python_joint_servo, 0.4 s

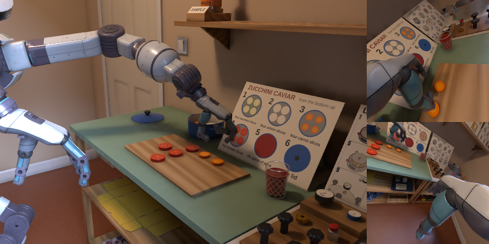R joints 51 135 -39 135 85 -17 40, 490 -491 185, 0 0 -100, 100 0 0, 119, tips 21 -14 152, 30 130 154, 6 130 155. L joints 133 15 -112 72 78 -44 49, 948 -77 92, 1 -3 -100, -95 32 -2, 33, tips 23 -21 138, 23 -95 140, 9 -54 93. Torso joints 331. Base. Camera 731 -1199 543, 8 95 -32, 100 -9 0
right.servo_j([0.882, 2.356, -0.684, 2.364, 1.487, -0.303, 0.698])
right.gripper.move(0.119)
right.move_thumb(0.021, -0.014, 0.152)
right.move_index(0.030, 0.130, 0.154)
right.move_middle(0.006, 0.130, 0.155)
left.servo_j([2.326, 0.268, -1.959, 1.252, 1.362, -0.773, 0.849])
left.gripper.move(0.033)
left.move_thumb(0.023, -0.021, 0.138)
left.move_index(0.023, -0.095, 0.140)
left.move_middle(0.009, -0.054, 0.093)
torso.move(0.331)
base.move(0.000, 0.000, 0.000)

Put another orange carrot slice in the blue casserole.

right.servo_j([0.882, 2.353, -0.688, 2.364, 1.481, -0.301, 0.701])
left.servo_j([2.285, 0.211, -1.987, 1.220, 1.266, -0.779, 0.968])
left.gripper.move(0.034)
left.move_thumb(0.022, -0.021, 0.139)
left.move_middle(0.009, -0.054, 0.092)
torso.move(0.333)
